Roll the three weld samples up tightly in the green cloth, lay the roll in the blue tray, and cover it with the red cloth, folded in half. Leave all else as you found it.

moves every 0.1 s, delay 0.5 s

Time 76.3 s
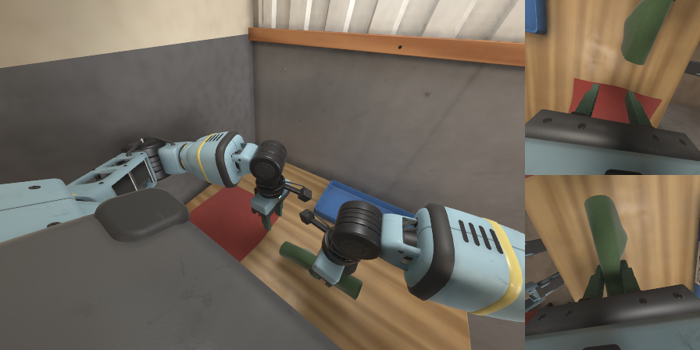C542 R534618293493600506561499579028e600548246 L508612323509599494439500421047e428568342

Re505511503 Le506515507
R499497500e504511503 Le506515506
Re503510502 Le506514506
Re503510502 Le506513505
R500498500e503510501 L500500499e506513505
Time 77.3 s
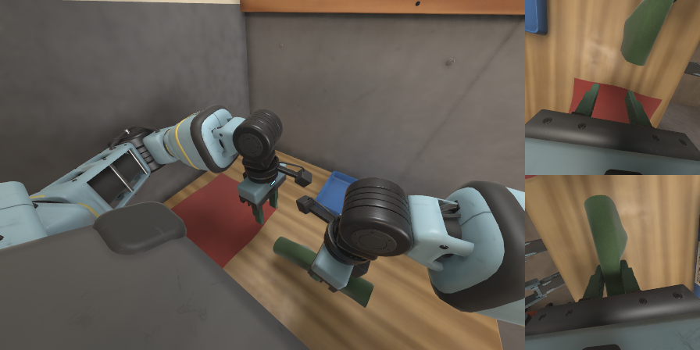C542 R528596286493600506561500579028e598539242 L502591316508599494439500421047e428561341

Re501501499 Le501502501
hold
hold
hold
hold
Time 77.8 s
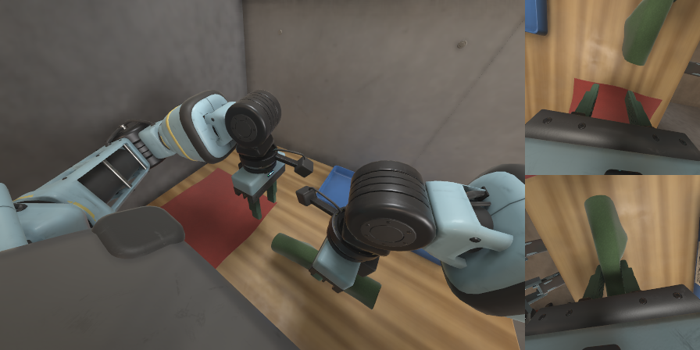C542 R527589284493600506561499579028e597535241 L501584314508599494439500421047e428557340

R513498509500500501500
R527499518
R537500525
R541500529
R543500530e508501491
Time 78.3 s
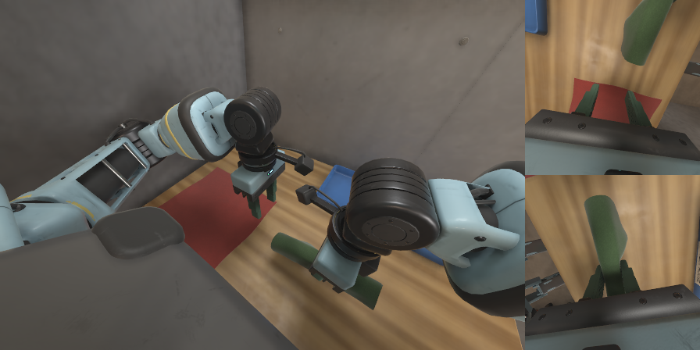C542 R527589284493600506561499579028e597534241 L501583314508599494439500421047e428557340

R543500530e506500493
R543500530501500500500e503503497
R543500530e501504499
R544499530501499501500e498502503
R543500530e495503506
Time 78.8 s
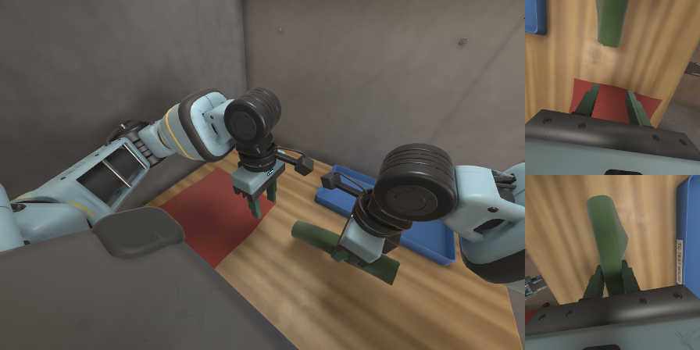C542 R543590295492599506561500579028e602537236 L501583314508599494439500421047e428557340

R543503530e491503510
R540507529e487504515
R530519524e486511515 L499500499499500500500
R520531519e485517515
R514529517e483515516 L500500500
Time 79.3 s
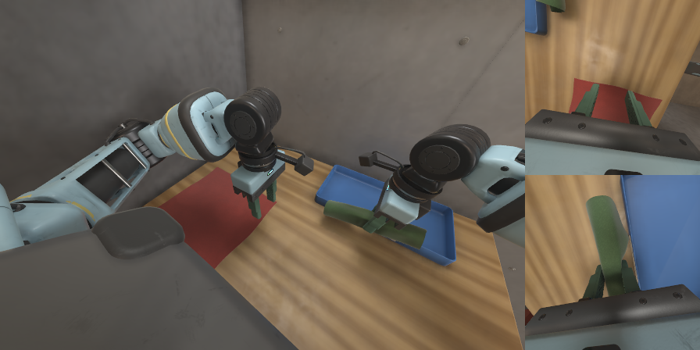C542 R567591312491599506560501580028e602539237 L501583314508599494439500421047e428557340

R513521517e481512516
R511512515e481507516
R508508510e484504514
R504503505
hold
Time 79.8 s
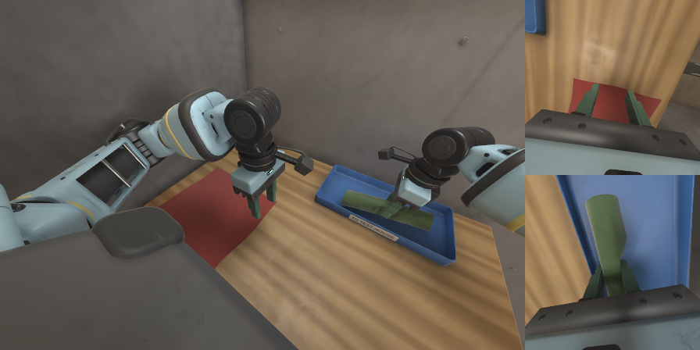C542 R584603325490599506560501580028e593546245 L501583314508599493439499421047e428557340

hold
hold
R501502500499500499522
R501503500
hold
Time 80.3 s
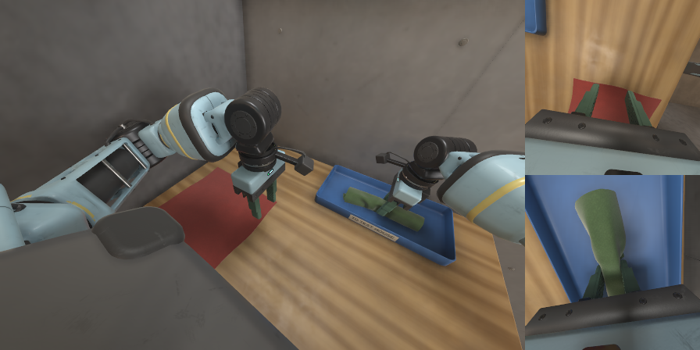C542 R588608331490599507560500580028e588548250 L501583314508599493439500421047e428557341

R499500499
R499496499
R500488500
R501480500
R500470500
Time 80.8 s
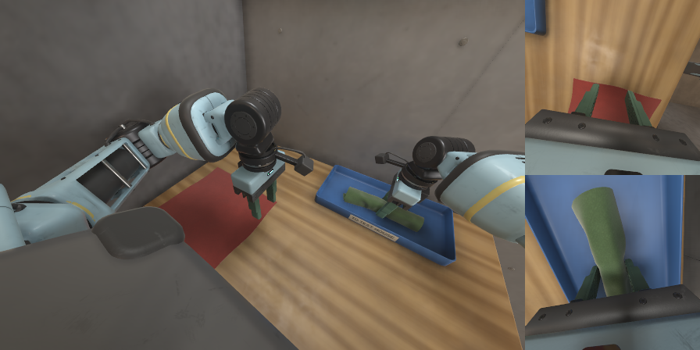C542 R588608331491599507560500580050e587548250 L501583314508599493439499421047e428557340

R500466500
R500477500
R500492500
hold
hold
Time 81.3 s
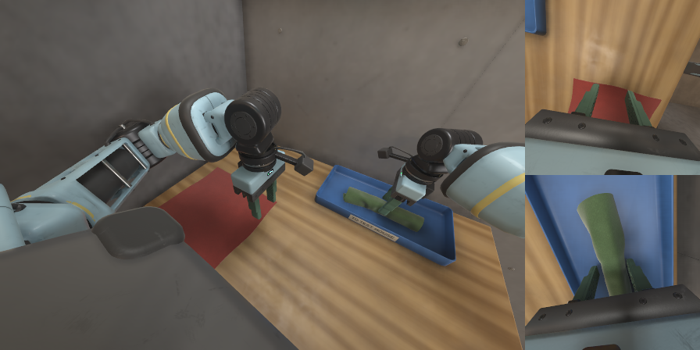C542 R588600331491599507560500580050e588544250 L501583314508599493439499421047e428557340

hold
B499500501
B492496507
B480489518
B466482530
B456477539
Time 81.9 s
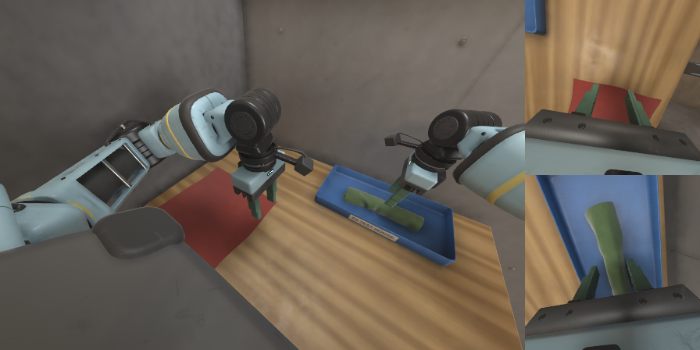C542 R588594331491599507560500580050e588541250 L501583314508599493439499421047e428557341

B451474544
B452474543
B458477539
B468483530
B480490518
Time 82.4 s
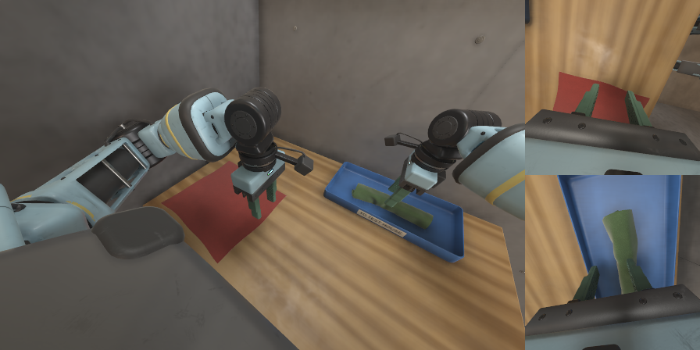C542 R588594331491599506560500580050e587541250 L501583314508599493439499421047e428557340

hold
hold
hold
R500500500
hold
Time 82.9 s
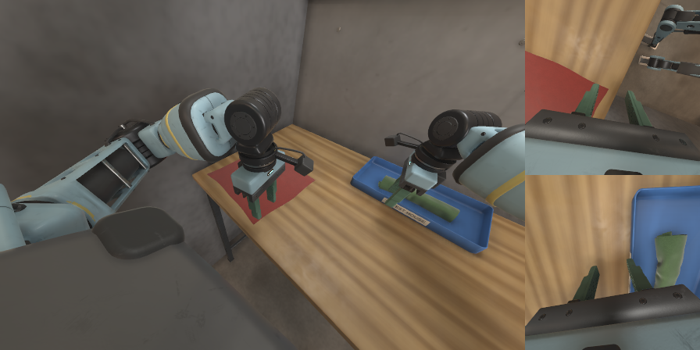C542 R588594331491599507560500580050e588541251 L501583314509599493439500421047e429557342

hold
hold
R485501504502501502480 L496503517502501502483e492490500
R468501508504503504500 L490506535504503504500e482480500
R453502512505505505500 L485508551505504506500e480481499
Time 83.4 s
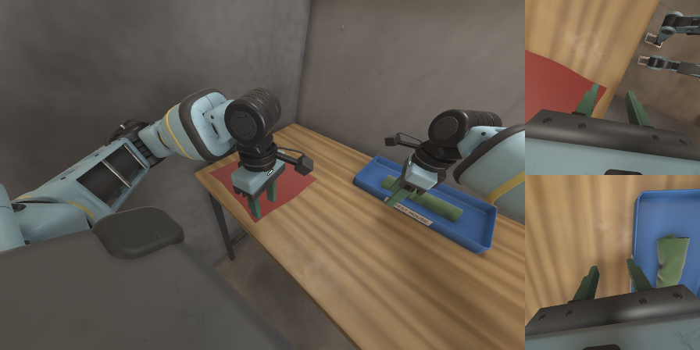C542 R588594331491599507560500580050e588541250 L501583314508599493439500421047e428557341

R444502514506506507500 L483509560506505507500e485490498
R439502515507506508500 L482510566507506507500
R438502515507506508500 L482511567508506507500
R438502515507506507500 L482511566508506508500
R438502515507506508500e484506509 L482511566508506508500
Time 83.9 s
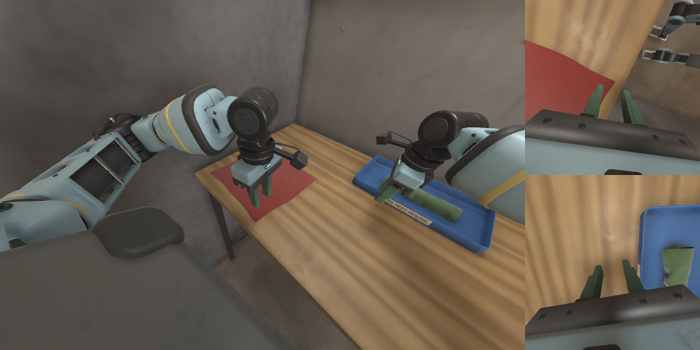C542 R576594334487598512563499577030e587542250 L498585327503600497436500423030e423551341

R442501514507506508500e483503510 L484510563508505507500
R446501513507505507500 L485509560507505507500
R454501511506504506500 L487507552506505506500
R462501509505504505500 L489507544506504505500
R471500508504503504500 L492505534505503504500
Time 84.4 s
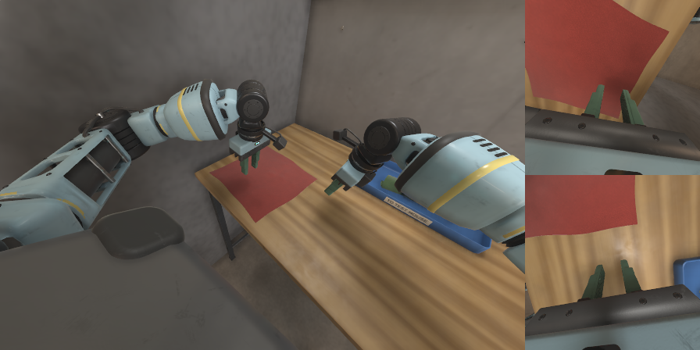C542 R543595342476593526572499569030e581547254 L489591363490599511428500431030e420550340

R478500506503502503500 L494504525504502503500
R489500503 L497502513
L500500504501501500500
hold
hold
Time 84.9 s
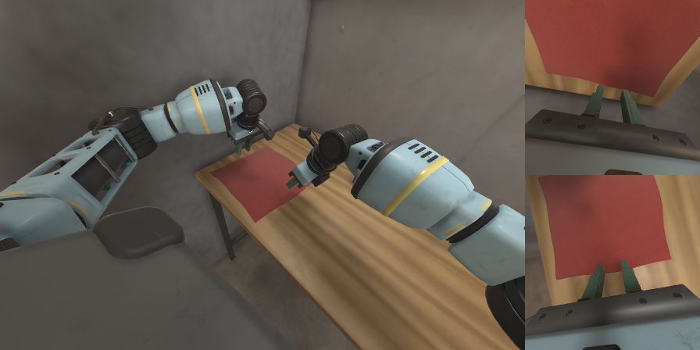C542 R520596348469587538577500563030e572550258 L482595389481596522423500437030e425550341

R501510498500501500500 L504511499500501500500e501501500
R501520497500502500500 L507521498500502500500
R502524497500502500500 L507525498
R502522498 L504523498500501500500
R501518499 L501519499
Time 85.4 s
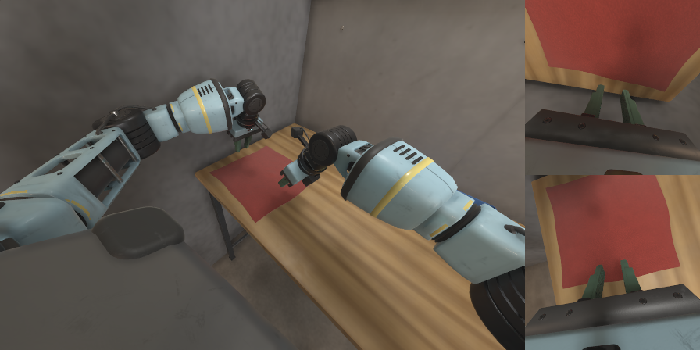C542 R517596349469587539578500563030e570550259 L482596392481595524422500438030e426550341

R500513500e498502501 L500514500
R500506500e499499501 L500508500
R500501500
hold
R500500500
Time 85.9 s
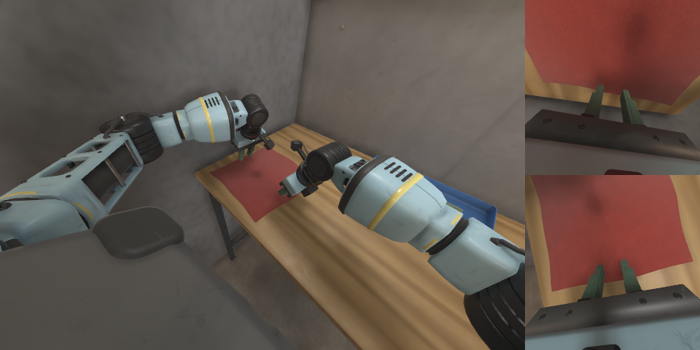C542 R518606348469587540579500561030e571556258 L484607391481595524420500439030e427554341

hold
R499502501 L500501500
R499503501 L500503501
R499503501 L499505501
R499503502 L499505501
R499504502 L499505501
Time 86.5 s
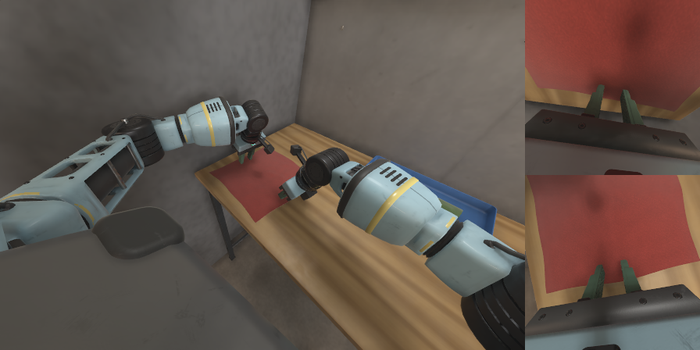C542 R518608348469587540579500561030e571556258 L484609391481595524420500440030e427555341

L499505501500500500500
hold
L499505501500500500497
R500505501 L499505501500500500509
L499505501500500500490
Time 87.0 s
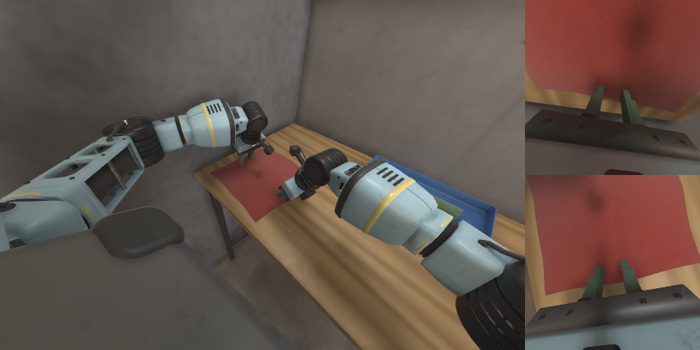C542 R517609349469586540579500561030e570557258 L484610392482595525420500440030e427555341

hold
L499505501500500501508
hold
hold
hold
L499505500499500500500
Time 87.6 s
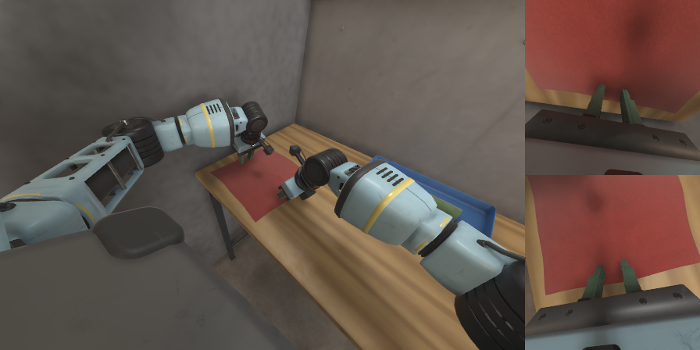C542 R517609349469586540579500561030e570557258 L484610392482595525420501440020e427555341

R500505501500500499492 L499505500499500500493
R499505502
R499505502499500500490 L500506500500500500490
R500505502499500500493
R500505502500500499490 L500506499499500500493
R500505501
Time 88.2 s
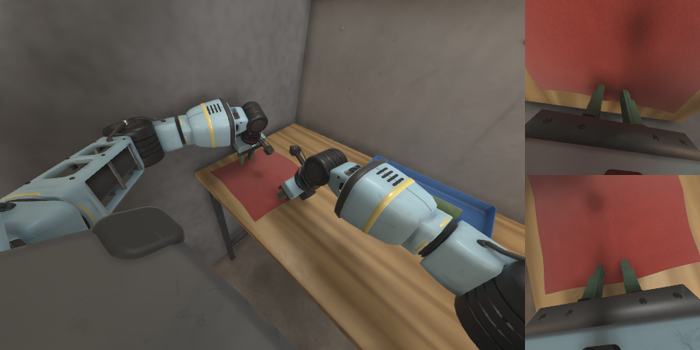C542 R517609349469586540579500561030e570557258 L484610392482595525420501439025e427555341

R500505500499500500495 L499506501500500501495
R501505500499500500495
R501506499 L498505501
L498505501499500500500
hold
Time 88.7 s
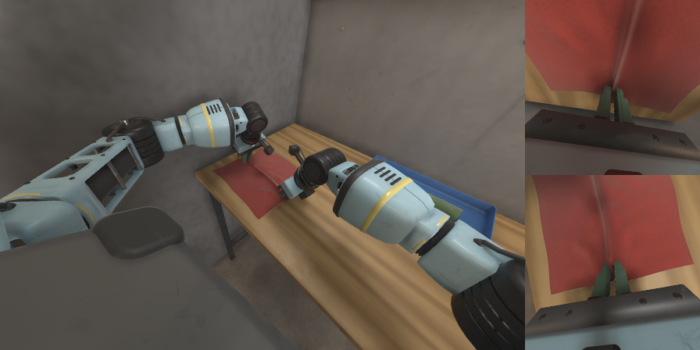C542 R517609349470586540579499561010e569557259 L484610392482595525420501439008e427555341

R501507500
hold
hold
R501489500 L499488501
R501470500 L499469501
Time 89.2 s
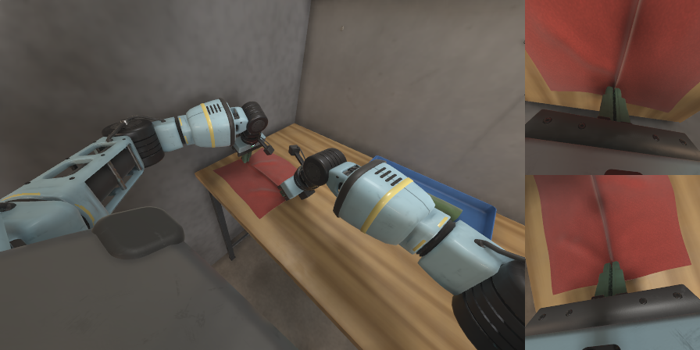C542 R517609349469586541579500561003e569557259 L484610392482595525420501439002e427555341

R500450501 L500449501
R500441499e502465503 L499440500
R501437500501499499500 L499437498501498499500
R505439499501497498500 L502438495501497498500
R516445491501496498500 L512444486502496498500e507471501
R528453481502496497500 L523454476502496498500
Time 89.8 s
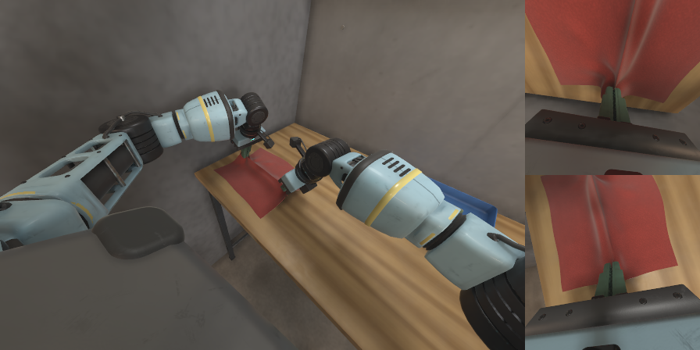C542 R517597349470587540579500561002e570551259 L484598392482595525420500440002e427551341

R541469470502496497500 L535470466503496498500
R547487464502496498500e551497469 L543487460503496498500e518459497
R550497462502496498500e552502464 L546496458502496498500e519451495
R550499461502496498500e547505461 L547497454502495497500e527459494
R550500460502496498500e543507458 L546499454502495497500e532474494
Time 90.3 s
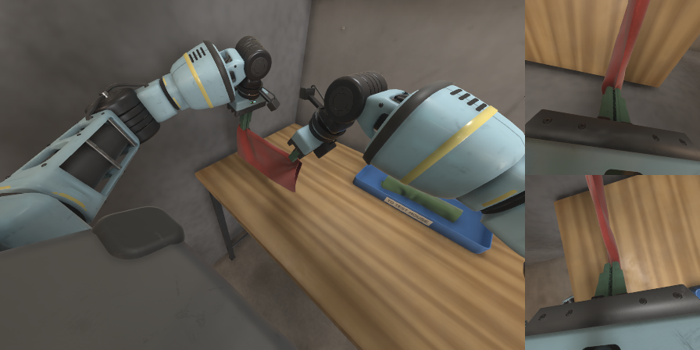C542 R524567345471587541576495565002e577534256 L489568386484595527424505436002e430538342

R550501461501495498500e538507457 L545502457502496497500e536482494
R550501462501495498500e534507455 L546500457502496497500e540485492
R550500462502496497500e530507453 L546500456502496497500e543492491
R550500461502496497500e526507452 L546501455502496497500e545493488
R549499462502496498500e522506452 L545500457502496497500e545487483
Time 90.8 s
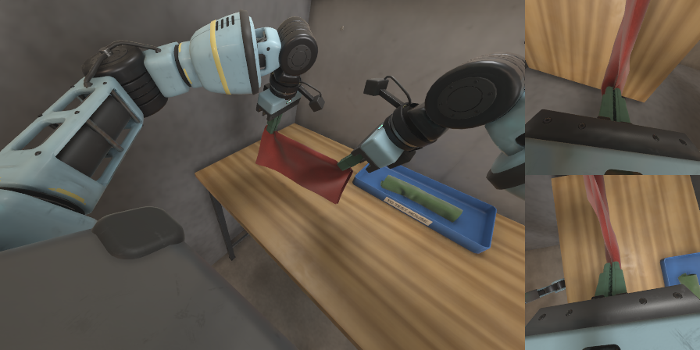C542 R549562324472586543571489569002e602535236 L512564363485594530429511430002e443521340

R546501465501496499500e517506455 L542500460502496498500e543485479
R541500468501496498500 L537500464502497498500
R534500474501497498500 L531500470502498498500
R525500480501498499500 L523500477501498499500
R514500489 L513500487
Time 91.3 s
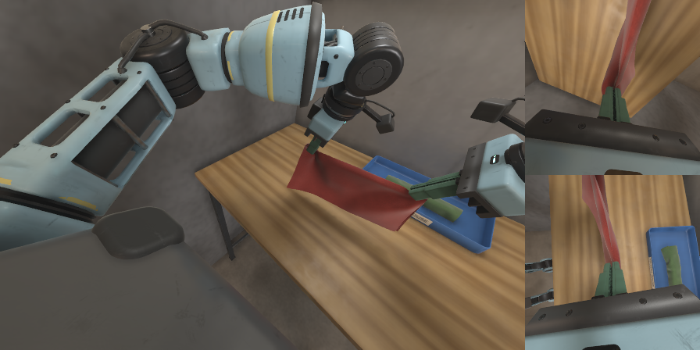C542 R576562303472585544565483574002e618539210 L536564339488594533435517426002e467514333

hold
L500500501500500499500
hold
hold
hold
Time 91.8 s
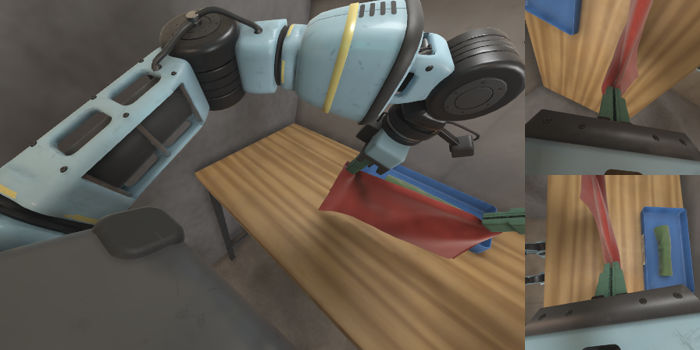C542 R592562290472585545561479577002e622541194 L550564324488593535439521423002e482512325

hold
hold
hold
hold
hold
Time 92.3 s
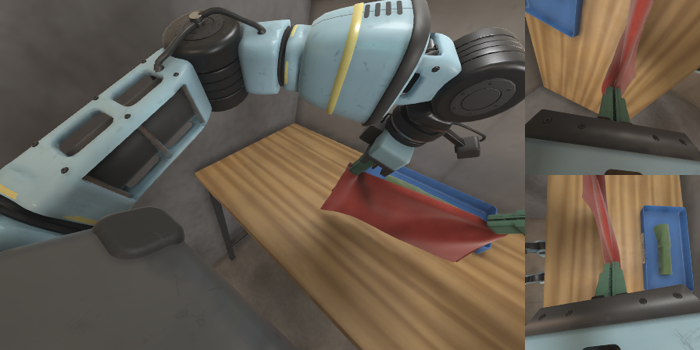C542 R592562290472585545561480577002e622541194 L551564324489593535439521423002e482512325

hold
hold
hold
B501500500
B507503497
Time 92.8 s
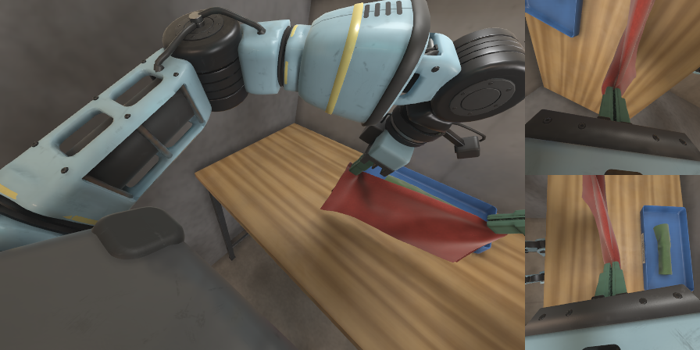C542 R592562290472585545561480577002e622541194 L551564324489593535439521423002e482512325

B520508492
L500502502 B535513487
B546517483
R502503504 B551519482
B552519481
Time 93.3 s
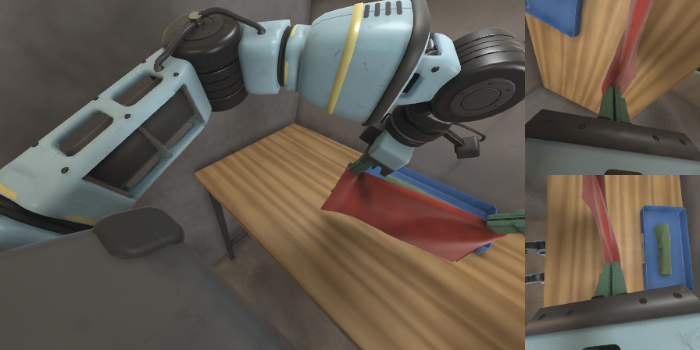C542 R592562291472585545561479577002e622541195 L551563324489593535439521423002e482513326

B546517483
B536513486
B522508492
hold
hold
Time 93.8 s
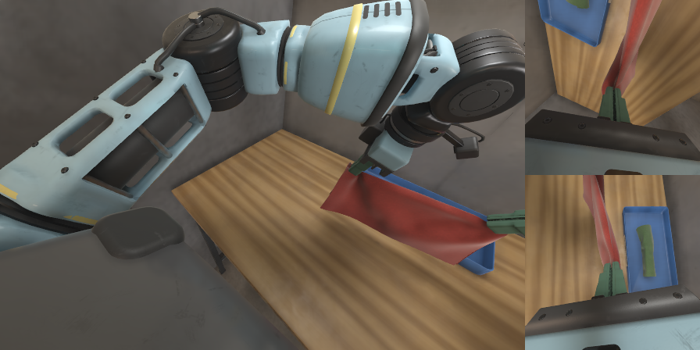C542 R592562290472585545561480577002e622541194 L550564324489593535439521423002e482512325

B500500500
hold
hold
hold
hold
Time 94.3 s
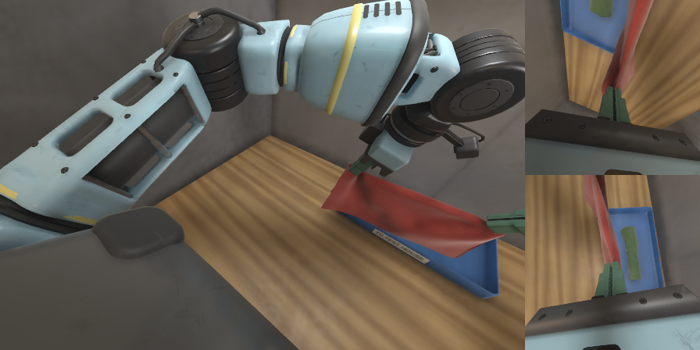C542 R592562290472585545561480577002e622541194 L550564324488593535439521423002e482513325

hold
R515500508503501498500 L516500510503501498500
R531500516506502495500 L533499519506502495500
R544499522509503493500 L547498525509503493500
R550499525511503491500 L554498530511503491500e531507478
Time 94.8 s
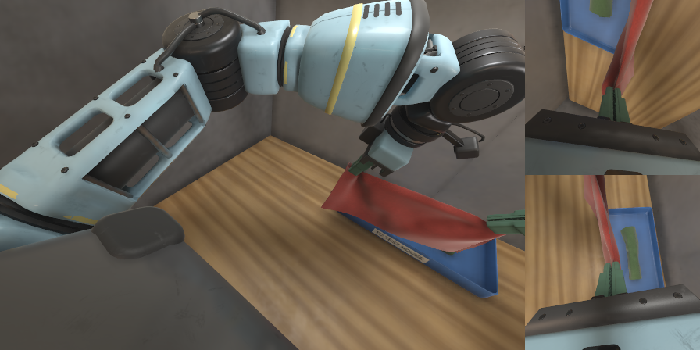C542 R592562291472585545561480577002e622541194 L550564324489593535439521423002e482513325

R553502527511503490500 L557501532512503491500e533511473
R551507526510504490500 L555506531511504491500e534517472
R539520519508503493500 L541520523508503493500
R525533512505502496500 L526533515505502495500
R512535505502501498500e500513497 L513535508503501497500
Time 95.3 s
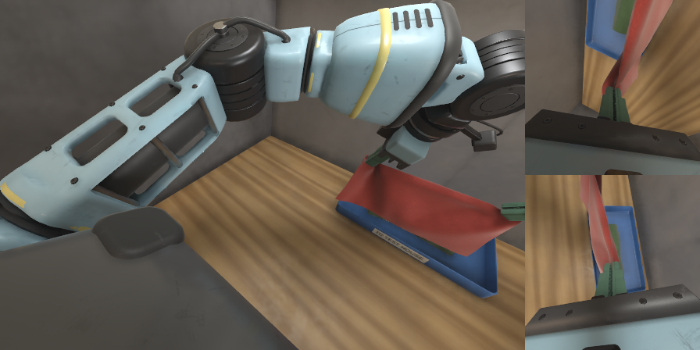C542 R609562299482581556560465571002e621542195 L569563334499589545440535429002e493515318

R502530500 L504529502
R493519491499500501500 L494520492500500501500
R485513484498500502500 L486513484498500502500
R481510479497500503500 L481510480497500502500
R480512479497500503500 L481511479497500502500e488495513
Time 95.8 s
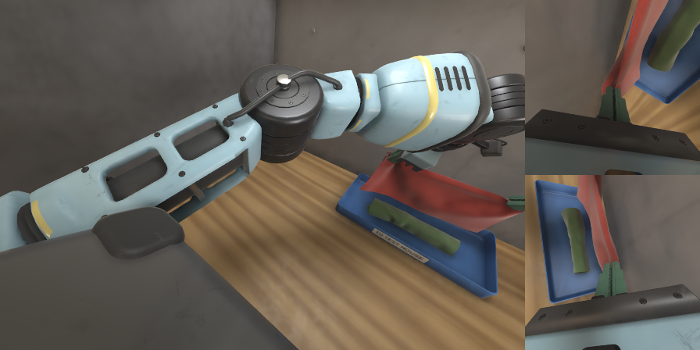C542 R627574308492576565559451564002e621548197 L588575344510583555441549436002e505527308

R482515480497500503500 L482514480497500503500e489497510
R483517481497500503500 L483517481497500503500e493501508
R484521482496500503500 L484521483496500503500e495504507
R486521485496500503500 L486522485496500503500
R489524488497500503500 L488524488497500503500
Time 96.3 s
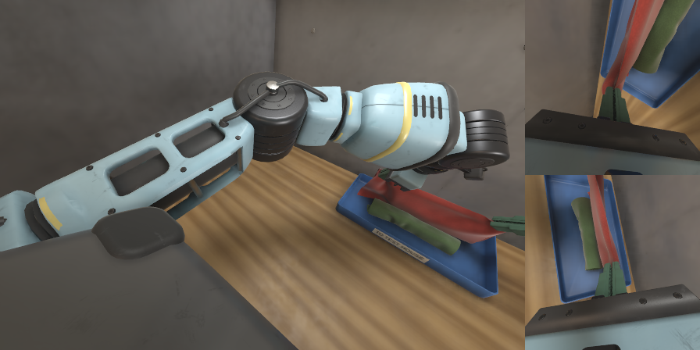C542 R620582300489578562560455566002e622552189 L581583336507585553440546434002e500527315

R490528489497500503500 L490528489497500504500
R493523492497500502500 L494523492497500503500
R495518495498499502500 L496518494498500502500
R498510498 L498510498499500501500
hold
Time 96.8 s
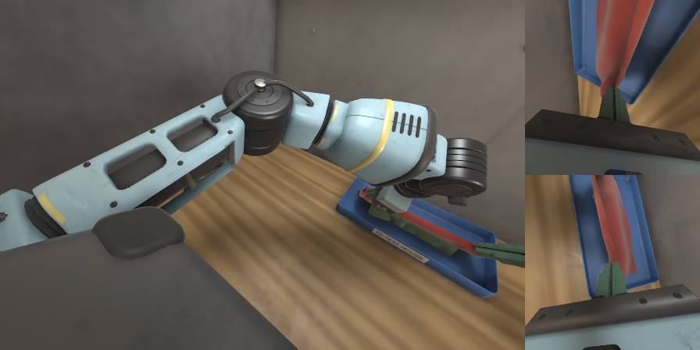C542 R612593291485580558563463568002e622555182 L572594327503588548437539432002e497530318

L500500500
hold
hold
hold
hold
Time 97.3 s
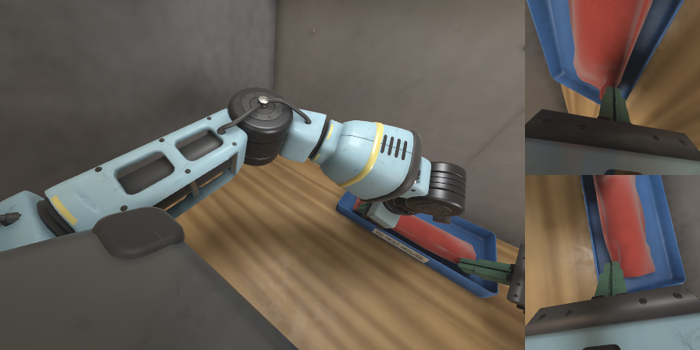C542 R609601289483581555563466570002e621558181 L570602325500589545436534431002e498534319

R500500500500501500519 L500500500500500500520
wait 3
R500499499 L499499500
R498490497499500500500 L497490498499500500500
R495477495499500501500e502488498 L495478495499500501500
R491466491498500502500e503482495 L492467491498500502500
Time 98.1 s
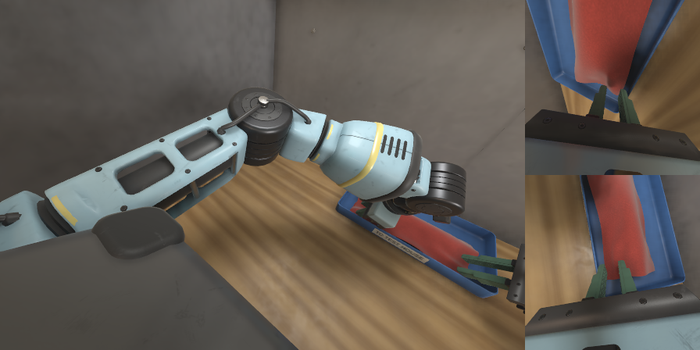C542 R609601289483581555564466569021e621558181 L570602325500589545436534431022e498534319

R487461487498500502533 L488461486498500502533
R485461485498499502500 L486460484498500502500e489473502
R484462484498499502500 L485462483497500502500
R485466485497500502500 L486466484
R488472487498500502500 L487472486498499502500
R490477489499500502500 L490478489
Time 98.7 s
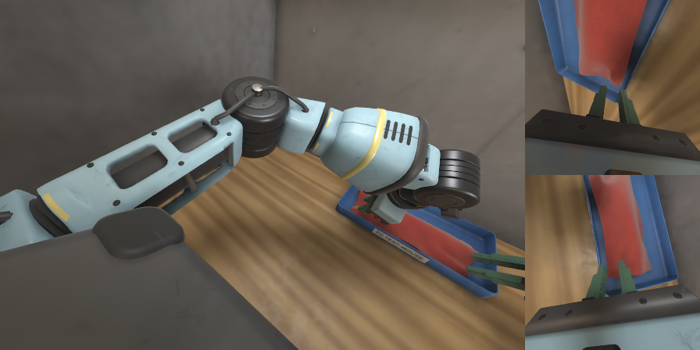C542 R606590285482582554565469570021e622551178 L567591322498590543436532430022e495527320

R492483492499500501500 L493483492499500502500
R495490495 L495490495
hold
L500500500
hold
